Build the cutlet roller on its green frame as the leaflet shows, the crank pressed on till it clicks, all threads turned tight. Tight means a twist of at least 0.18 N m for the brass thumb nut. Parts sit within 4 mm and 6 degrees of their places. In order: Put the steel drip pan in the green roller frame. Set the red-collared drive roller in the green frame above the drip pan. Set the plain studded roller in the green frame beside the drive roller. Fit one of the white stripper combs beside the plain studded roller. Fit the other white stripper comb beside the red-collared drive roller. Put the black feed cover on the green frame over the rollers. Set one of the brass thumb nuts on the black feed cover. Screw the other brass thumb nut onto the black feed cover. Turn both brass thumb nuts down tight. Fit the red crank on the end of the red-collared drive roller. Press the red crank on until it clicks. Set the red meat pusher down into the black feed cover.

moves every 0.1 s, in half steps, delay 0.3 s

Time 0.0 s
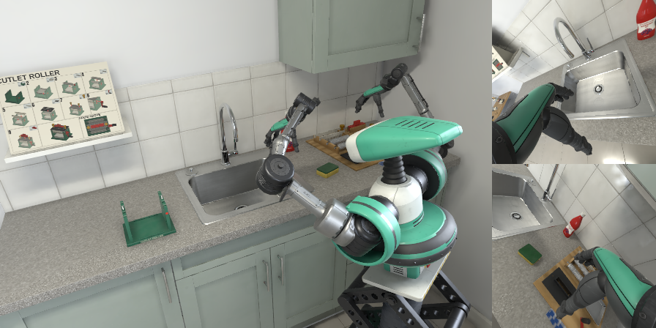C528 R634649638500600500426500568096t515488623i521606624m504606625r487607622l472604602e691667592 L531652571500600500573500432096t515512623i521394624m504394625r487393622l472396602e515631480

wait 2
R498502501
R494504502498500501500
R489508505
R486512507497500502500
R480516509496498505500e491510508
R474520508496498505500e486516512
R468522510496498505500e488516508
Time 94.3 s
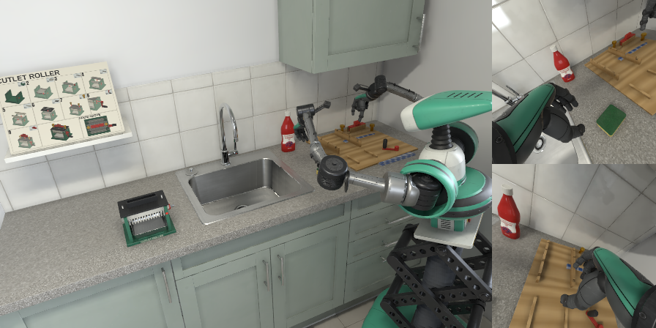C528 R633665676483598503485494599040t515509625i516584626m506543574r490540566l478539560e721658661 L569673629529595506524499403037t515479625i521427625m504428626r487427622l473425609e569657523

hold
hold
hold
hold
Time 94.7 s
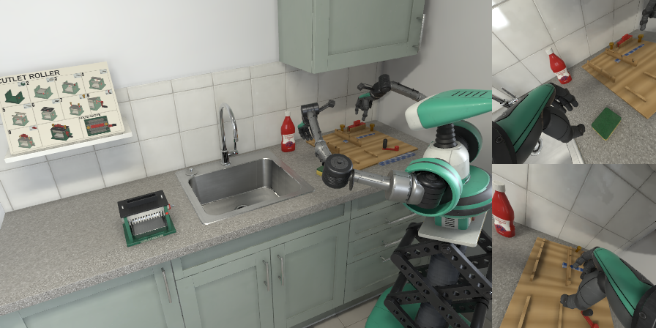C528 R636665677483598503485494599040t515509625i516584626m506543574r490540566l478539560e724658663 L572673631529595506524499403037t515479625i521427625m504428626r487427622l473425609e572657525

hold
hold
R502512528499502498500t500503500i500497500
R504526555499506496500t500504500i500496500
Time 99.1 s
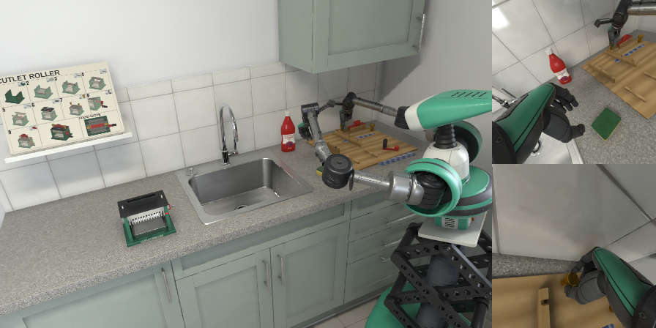C528 R634710750501600499513501599013t515527625i515567626m506543574r490540566l479539560e686668661 L572673631530595507524499403037t515479625i521427625m504428626r487427622l473425609e571657525

Rm500500497r500500497
Rt501513497m500500497r500500497l501500497
Rm500500497
R502498499m500500497r500500497
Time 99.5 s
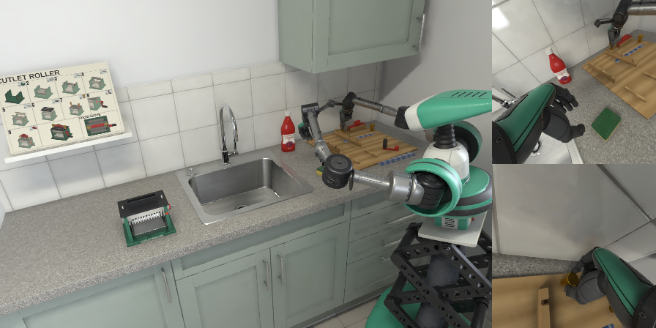C528 R634710750501600499513501599011t515528624i516566625m506544571r490540563l479539557e686668661 L572673631530595506524499403037t515479625i521427625m504428626r487427622l473425609e571657525

Rm500500497r500500497l500500498
hold
R502498499m500500497r500501497l500501498
hold
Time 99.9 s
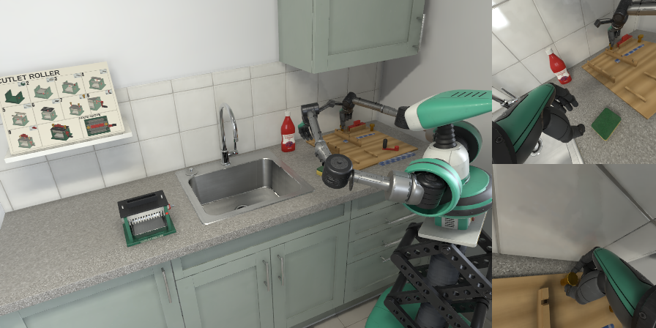C528 R634710750501600499513501599011t515528624i516566625m506544567r490540560l479539554e686668661 L572673631530595507524499403037t515479625i521427625m504428626r487427622l473425609e571657525

hold
Rm500501498r499501499l500501499 Lt500501500i500499501m500501499
Lt499508501i498491502m501510493r501505498l500501500
Lt499519501i496479501m501525477r501519486l502515496
Rr500502499l500501499 Lt500528499i495472498m502525462r502531467l506532481
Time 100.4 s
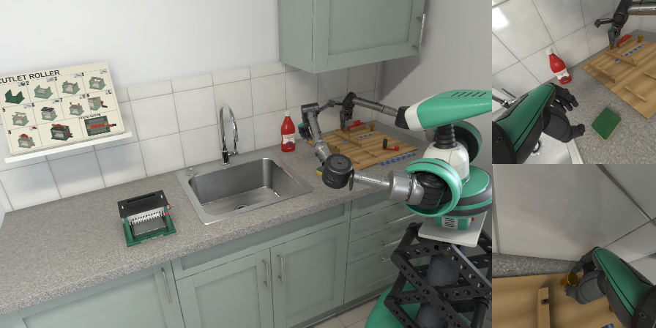C528 R634710750501600499513501599011t515528624i516566625m506544565r490541557l479540552e687668661 L572673631530595507524499403037t515479625i521427625m504428626r487427622l473425609e571657525

Lt500525497i497477496m500517461r502526453l506533462
Lt501516497m500504476r501512461l502520460
Li498496498m501501488l501505471
Lm501501494r500500493l501499487
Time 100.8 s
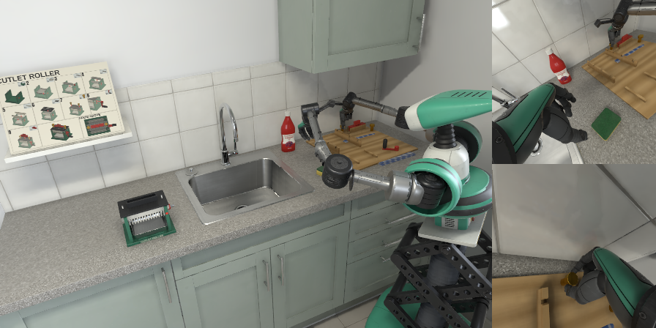C528 R634710750501600499513501599012t515528624i516566625m506545563r490542556l478541551e687668661 L572673631530595507524499403058t515502626i518402626m505454594r489454598l478450598e571657525

Lm501501496
R502480499500498500500 L486502487498496501500t500495501i500505500r501500498l501500498
R502448499500494500500 L462508470498488501500t500489501i500510500
R493424483500488500500 L439512450497482502500t500487501i500509500l500500499
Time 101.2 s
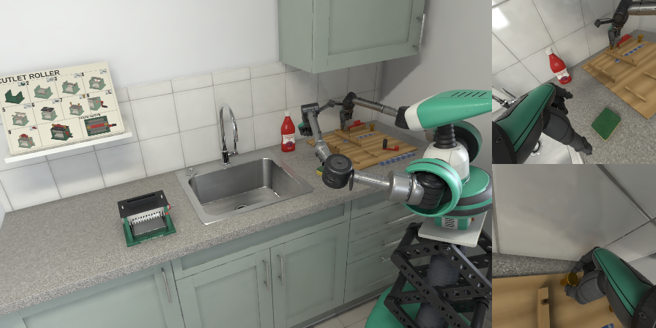C528 R634710750501600499513501599012t515528624i516566625m506545563r490543556l478542551e687668661 L572673631530595507524499403070t515512623i515398625m506457575r490460567l478461561e571657525

R480422453500484500500e542470508 L421516435496478505500t500487500i500505498e490502444
R470436426500480500500 L415518430495476506500t500489500i500507499e491500441
R463456409500480500500 L412518429495474506500t500495500i500504500e493502444
R459472399498480501500 L413520431493474505500t500498500e495506450
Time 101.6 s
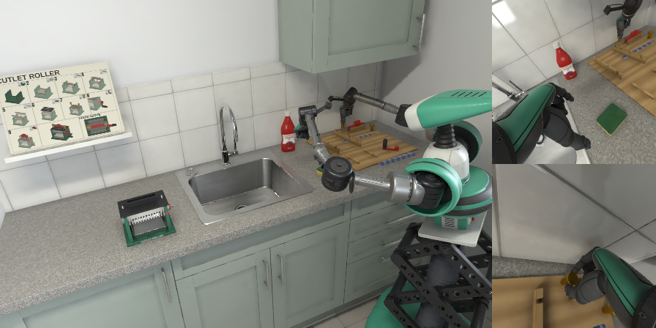C528 R633699748501600499507501600012t515528624i516566625m506545563r490543556l478542551e691663662 L563675624528596507533498405052t516500624i515409626m506457574r490460566l479461560e569658517

R455476397498478501500 L412520432493474505500t500497500i500503500e497506453
R454474395497478499500 L412518432493476505500t500492500i500509500m500500498r500500498l500500498e499504460
R455472393497480499500 L413516431495476506500t500499500i500501500m500499500r499500500l501500500e499504464
R456474394497480499500 L413518431495474506500t500501500m500500501e502504464
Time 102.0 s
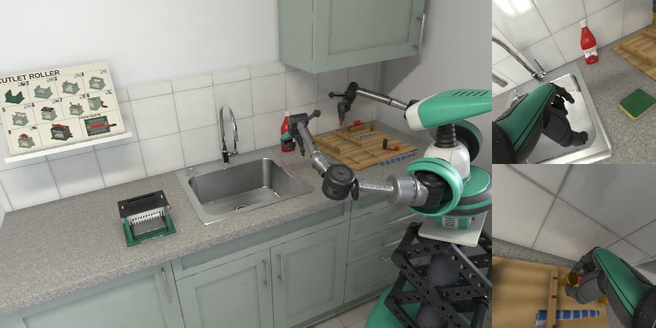C528 R625690729500600500493500600012t515528624i516566625m506545563r490543556l478542551e701662664 L544679609522597508550496413043t516493624i515414625m506457574r490460566l479461560e568659506

R456474394498480501500 L412518429496474505500m500500501r500500501l500500501e501504470
R454474395498478501500 L421516438496478505500e501502477
R455474397500478500500 L437514451495482503500
R455474397499480498500 L460508470497488502500
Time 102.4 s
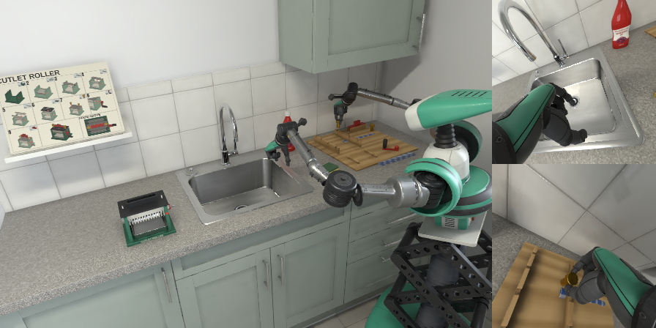C528 R616685708501600500478500597012t515528624i516566625m506545563r490543556l478542551e701660664 L525683595517598508565495424039t515491624i515416625m506456574r490460566l479461559e568660498

R457474399497480499500 L484504487499494503500
R458472398498480501500 L498500497
R458472398500480500500
R457472399500480500500e456480486
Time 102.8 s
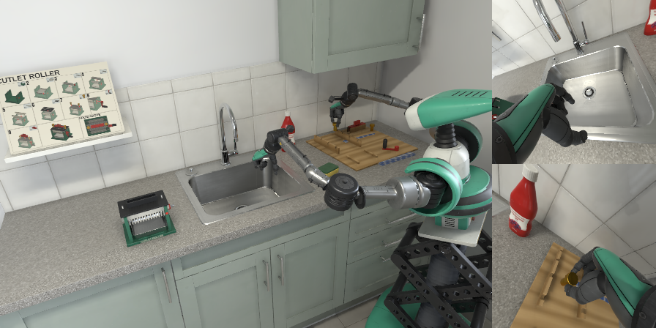C528 R607679686501600500463500593012t515528624i516566625m506545563r490543556l478542551e696658663 L514686586515599508573494432040t515491624i515415625m506456574r490460566l478461560e569661496

R457474399500480500500e454478483
R457474399498480501500e452476480
R457472396498478501500
R458472398500478500500
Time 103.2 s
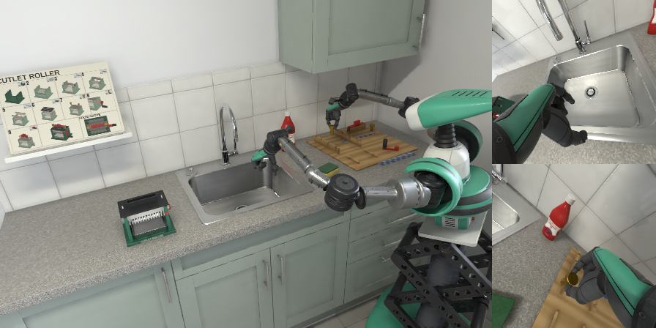C528 R598674665500600500450500587012t515528624i516566625m506545563r490543556l478542551e687655660 L514686586514599508574495432040t515491624i515415625m506456574r490460566l478461560e569661496

R457472399500480500500
R457472399500480500500
R457472399498480501500e445476460
R457472399498480501500e448474456
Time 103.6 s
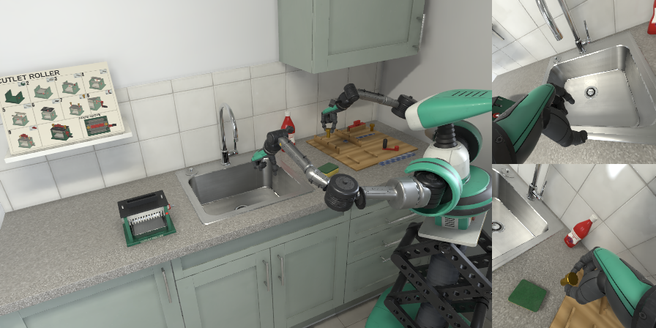C528 R588668644500600501437500578012t515528624i516566625m506545563r490543556l478542551e676651654 L514686586514599508574495432040t515491624i515415625m506456574r490460566l478461560e569661496

R458472400500480500500e449476450
R462476410501482502500e451480451
R469480427501486502500e469474458
R480488453498490501500e485472471
